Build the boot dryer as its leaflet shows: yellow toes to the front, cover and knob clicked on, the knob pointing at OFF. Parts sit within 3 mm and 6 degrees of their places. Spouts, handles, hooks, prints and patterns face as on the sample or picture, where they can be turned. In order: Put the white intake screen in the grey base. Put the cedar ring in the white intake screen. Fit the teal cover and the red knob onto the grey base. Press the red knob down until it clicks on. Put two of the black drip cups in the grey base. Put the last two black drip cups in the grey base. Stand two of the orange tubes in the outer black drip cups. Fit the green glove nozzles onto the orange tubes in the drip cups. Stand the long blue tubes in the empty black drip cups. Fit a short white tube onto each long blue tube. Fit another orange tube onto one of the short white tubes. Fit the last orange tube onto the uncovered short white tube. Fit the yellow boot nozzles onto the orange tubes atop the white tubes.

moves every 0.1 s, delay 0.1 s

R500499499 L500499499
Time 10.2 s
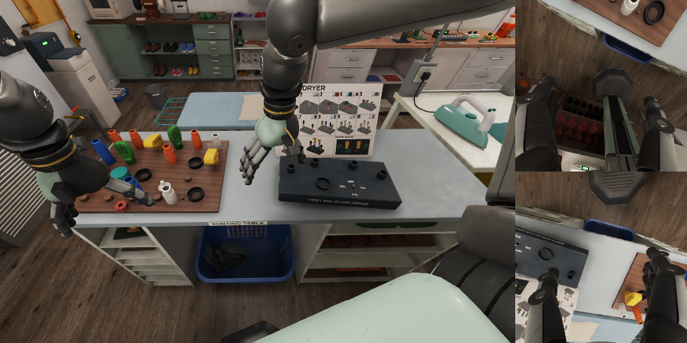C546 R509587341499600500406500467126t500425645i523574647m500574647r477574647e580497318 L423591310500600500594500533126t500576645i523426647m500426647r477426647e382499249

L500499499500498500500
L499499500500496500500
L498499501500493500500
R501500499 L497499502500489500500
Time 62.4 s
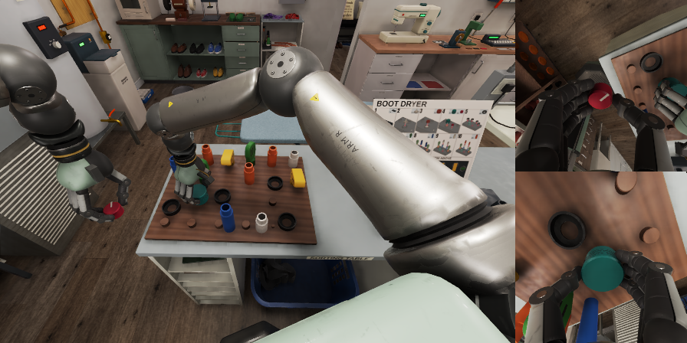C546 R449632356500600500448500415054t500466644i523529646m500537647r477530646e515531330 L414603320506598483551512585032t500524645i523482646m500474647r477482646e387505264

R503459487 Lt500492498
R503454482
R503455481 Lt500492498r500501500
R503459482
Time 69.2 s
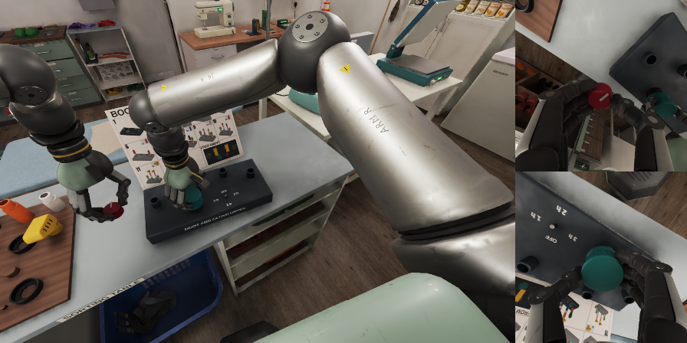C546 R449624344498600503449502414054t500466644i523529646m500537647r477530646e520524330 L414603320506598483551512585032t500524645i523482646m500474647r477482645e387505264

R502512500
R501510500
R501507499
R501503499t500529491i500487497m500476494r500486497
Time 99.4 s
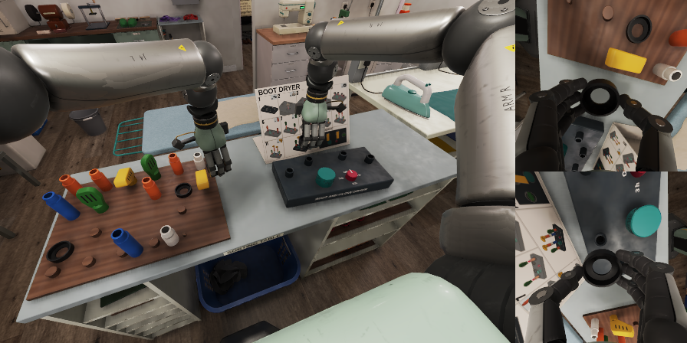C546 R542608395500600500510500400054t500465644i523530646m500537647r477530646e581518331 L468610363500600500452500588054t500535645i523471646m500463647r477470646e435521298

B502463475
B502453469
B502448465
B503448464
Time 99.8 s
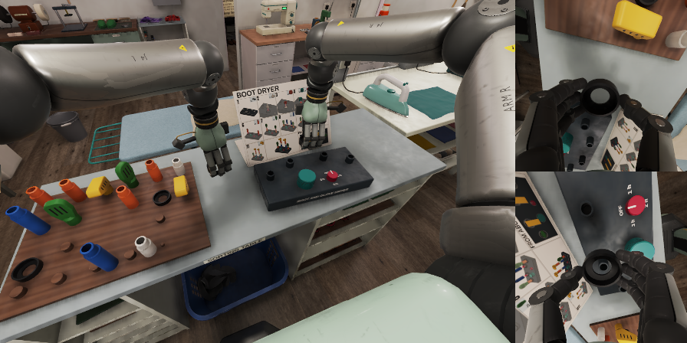C546 R543608395500600500510500400054t500465644i523530646m500537647r477530646e585518331 L469610363500600500452500588054t500535645i523471646m500463647r477470646e439521299

B502453468
B502462473
B501474481
B501488490
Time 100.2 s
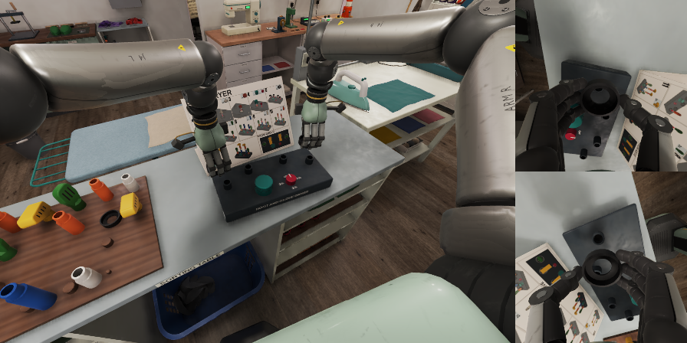C546 R541608394500600500510500400054t500465644i523530646m500537647r477530646e579517330 L467609362499600500452500588054t500535645i523471646m500463647r477470646e432521297

hold
hold
hold
hold
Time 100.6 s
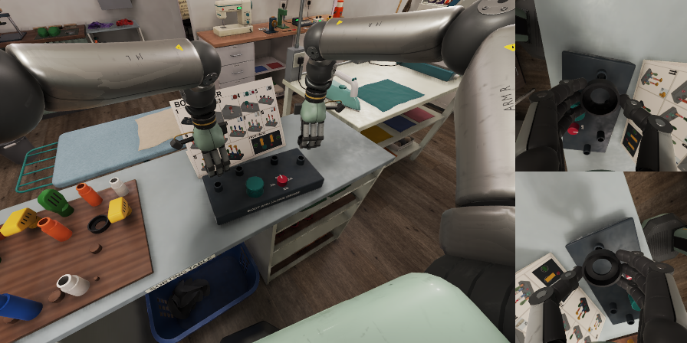C546 R541608394500600500510500400054t500465644i523530646m500537647r477530646e579518331 L467609363500600500451500587054t500535645i523471646m500463647r477470646e433521297

hold
hold
hold
hold
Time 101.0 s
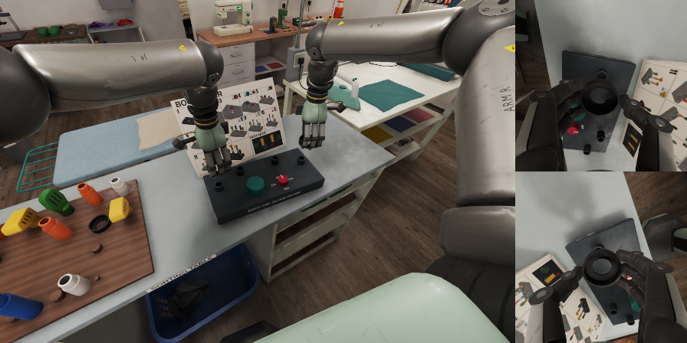C546 R542608394500600500510500400054t500465644i523530646m500537647r477530646e578518331 L468610363500600500452500588054t500535645i523471646m500463647r477470646e433521297

Ri500497501m500488498
hold
hold
hold
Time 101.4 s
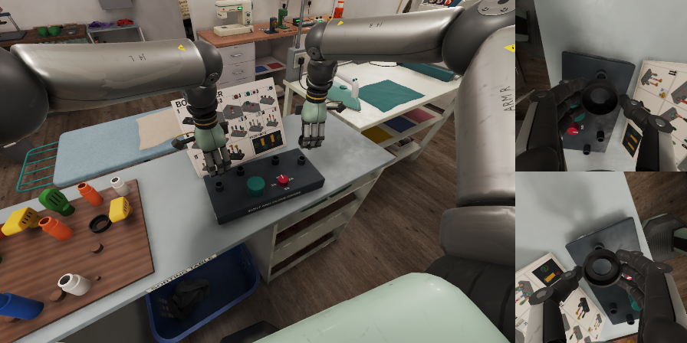C546 R542608394500600500510500400054t500465644i523530647m500537647r477530646e579518331 L468610363500600500452500588054t500535645i523471646m500463647r477470646e433521297

hold
hold
hold
R499507499 L498508498
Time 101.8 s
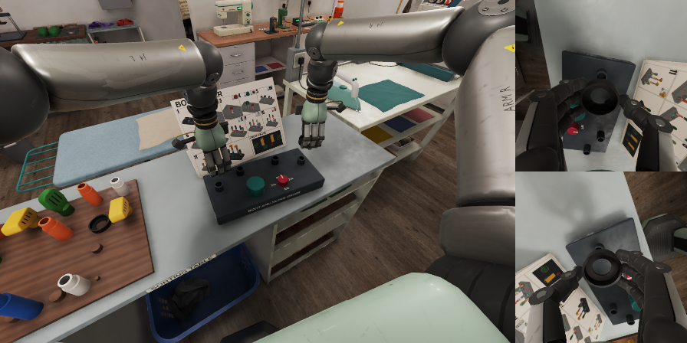C546 R542608394500600500510500400054t500465644i523530647m500537647r477530646e579518331 L468610363500600500452500588054t500535645i523471646m500463647r477470646e433521297

R498516501500500499500 L498517498
R498524502499500498500 L497524499
R497527503499500498500 L497527500499500499500
R498527501e492523511 L497527499
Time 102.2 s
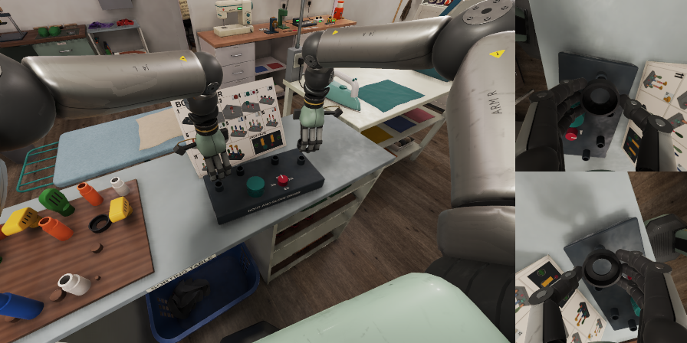C546 R541616396502600499510498400054t500465644i523530647m500537647r477530646e576523334 L467618363500600500452500587054t500535645i523471646m500463647r477470646e432527299

R498524500500500499500 L499524498
R500520498 L500520497
R500516498 L499517497
R499513498 L499513498
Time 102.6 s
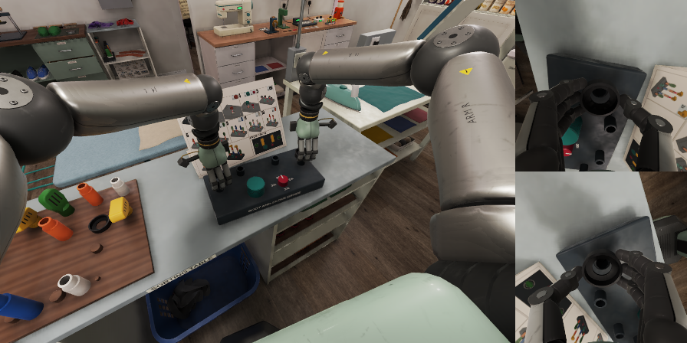C546 R541627396503600498510498400054t500465644i523530647m500537647r477530646e575529336 L467628363501600499452501587054t500535645i523471646m500463647r477470646e432532300

R499511498e498514504 L499511499
R499510498 L499511499
R501510498 L500510498
R500508499 L500508498
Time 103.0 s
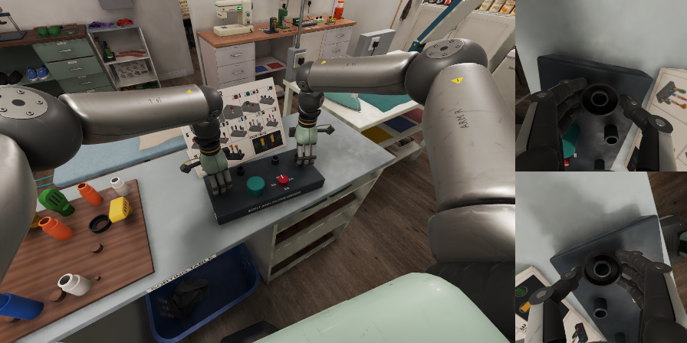C546 R541632396503600498510498400054t500465644i523530647m500537647r477529646e576534337 L467633363501600499452501587054t500535645i523471646m500463647r477470646e432536301

R500506499 L499506498
R499503498 L499503498
L499501498
hold
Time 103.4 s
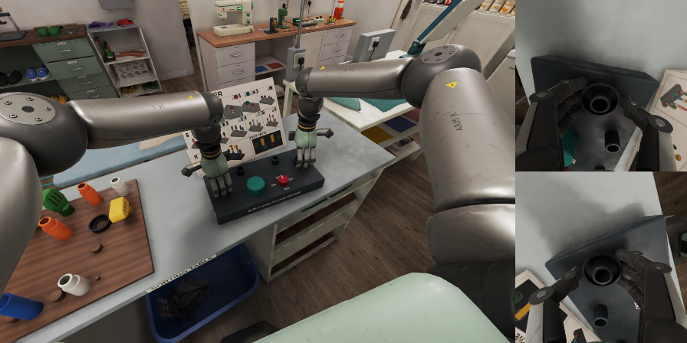C546 R541635396503600498510498400054t500465644i523530647m500537647r477529646e576535337 L467636363501600499452501587054t500535645i523471646m500463647r477470646e432537301

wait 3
Rt500508499i500497499m500491499 Lt500492499m500509498r500503499
Rt500503500i500499500m500497500r500499500 Lt500497500i500501500m500503500r500501500
Rt500499500i500501500m500501500r500501500 L499500499t500501500i500499500m500499500r500499500
hold
R500500499t500499500i500501500m500501500r500501500 Lt500501500i500498500m500499500r500499500
Rt500499500i500501500m500501500r500502500 Lt500501500m500499500r500498500
Rt500496500i500504500m500503500r500504500 Lt500503500i500497500m500497500r500496500
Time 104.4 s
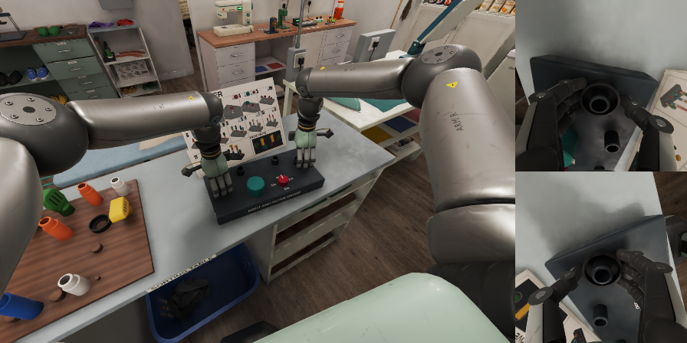C546 R541635396503600498510498400057t500464644i523531647m500539647r477531646e576535338 L467636363501600499452501587058t500537645i523469646m500461647r477468646e432537301

Rt500492500i500510500m500507500r500510500 Lt500507500i500491500m500493500r500491500
Rt500487500i500514499m500509499r500512500 Lt500512499i500487500m500491499r500488500
Rt500484500r500511500 Lt500514499i500488500m500491499r500489500
Rt500486500m500504500 Li500492500m500494500
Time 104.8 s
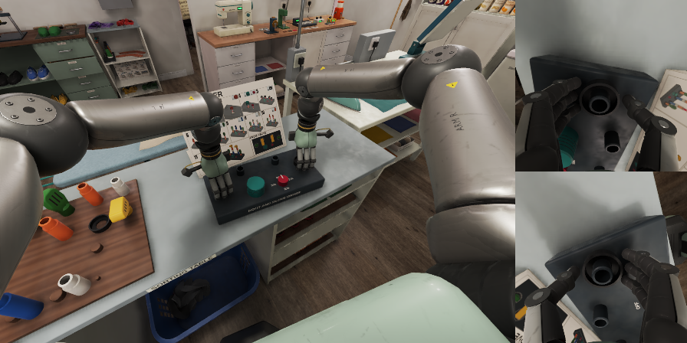C546 R541635396503600498510498400074t500454645i523543647m500547646r477542646e576535338 L467636363501600499452501587075t500546645i523458646m500453646r477458646e432537301

Rt500489500i500503500m500501500r500504500 Lt500503500m500498500
Rm500499500 L500499498t500498500m500501500
Rm500498500 Lm500503500
Rt500499500 Lm500503500
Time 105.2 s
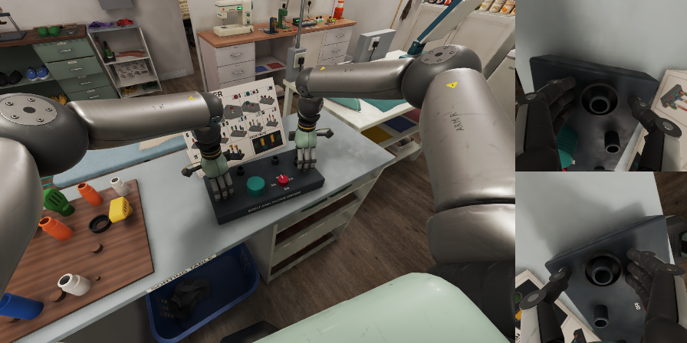C546 R541635396503600498510498400084t500445645i523546647m500547646r477545646e576535337 L467636363501600499452501587078t500549644i523455646m500452646r477454646e432537301

Rt500504500
Rt500510500i500497500m500498500r500498500
Rt500514500i500495500m500496500r500496500
Rt500516500i500494500m500494500r500494500
Rt500502500i500502500m500501500r500502500
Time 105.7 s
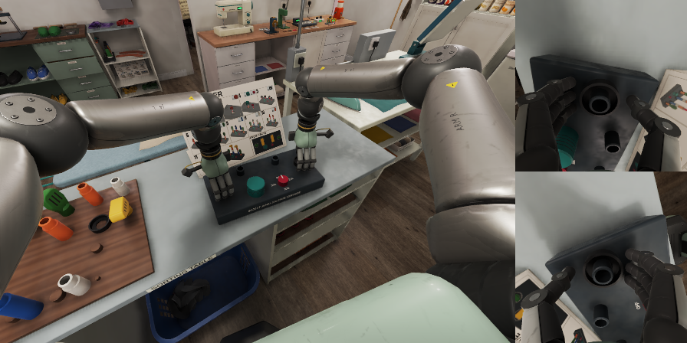C546 R541635396503600499510498400071t500455645i523542647m500543647r477542646e576535337 L467636363501600499452501587077t500548644i523455646m500454646r477454646e432537301

R499499498
R499496498t500495500 L499496498
R498493498t500495500 L499491498500499500500
R492488497500501500500t500498500 L499482498500497500500
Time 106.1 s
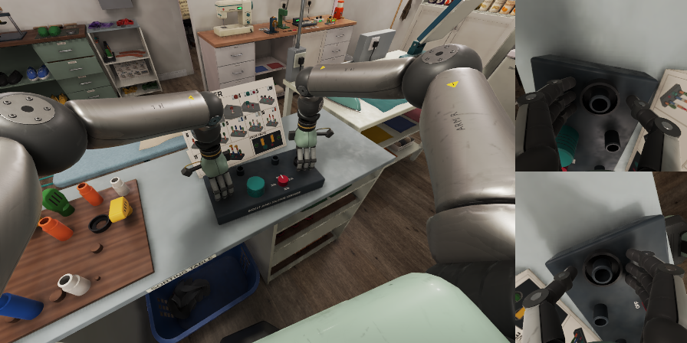C546 R541634396503600498510498400075t500453645i523545647m500546647r477546646e576534337 L467634363501600499451501587077t500548644i523455646m500454646r477454646e432536301

R485484494 L499474498500496500500
R476482492501502500500 L495467498500493500500
R467481491501503501500 L490465497500490500500
R460481489501503501500 L480470496500489500500
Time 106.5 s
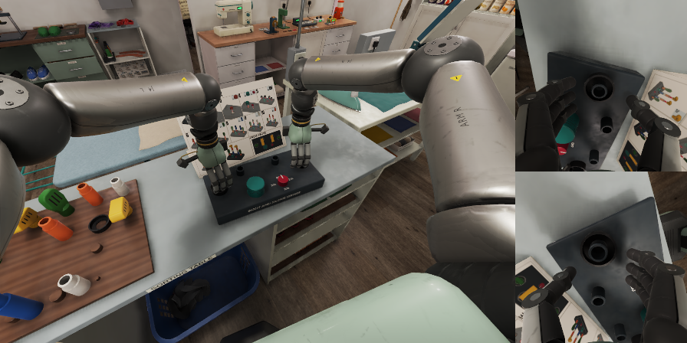C546 R531627394502600499506499400076t500452645i523546647m500546647r477546646e572531337 L465622363501600499442501582077t500548644i523455646m500454646r477454646e429529299

R455482487500503501500 L470478496500488500500e484484492
R453483487500504501500 L460486496500487500500e479485490
R455483488501504500500 L453492495500486500500e474491490
R460485489501503500500 L450497494500486500500
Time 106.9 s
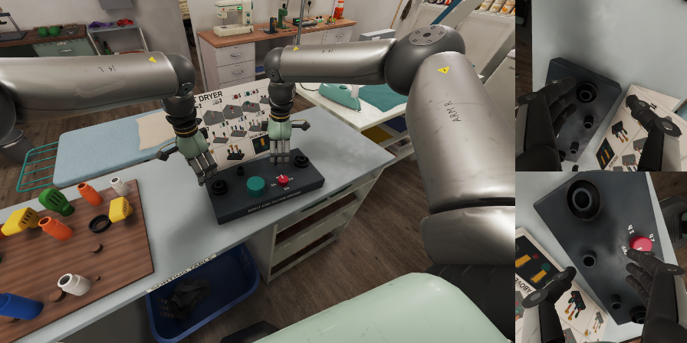C546 R512619389501600500501500400076t500452645i523546647m500546647r477546646e562528338 L449615362501600500428501569077t500548644i523455646m500454646r477454646e419523295

R466487490500503501500e474489498 L449497495500487500500
R476490493500502501500 L449497495500487501500
R484492495 L450497495500487501500
L456498495500488500500
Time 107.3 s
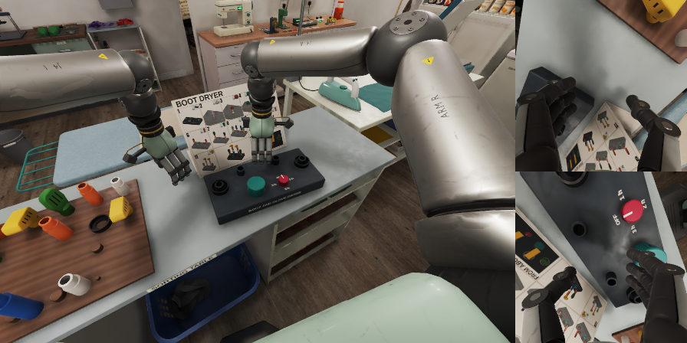C546 R501615386500600500498500400076t500452645i523546647m500546647r477546646e555524338 L428614360500600500416500554077t500548644i523455646m500454646r477454646e407523290

R498499498 L463498496500490500500
L473498497500493501500
L483498497500496501500
L492499498501498500500
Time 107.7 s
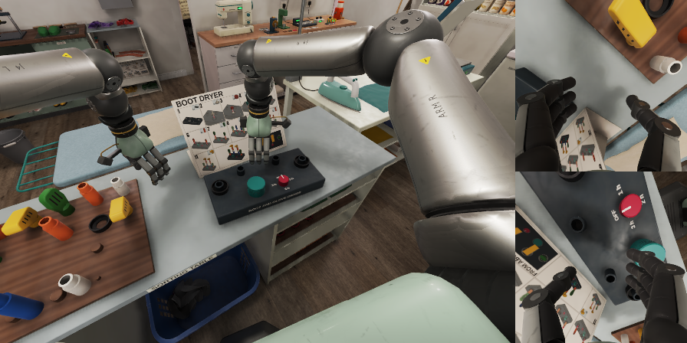C546 R500615386500600500499500400076t500452645i523546647m500546647r477546646e555524337 L415614359500600500410500544077t500548644i523455646m500454646r477454646e402523287

L497499498
hold
hold
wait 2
R501499499 L502499499
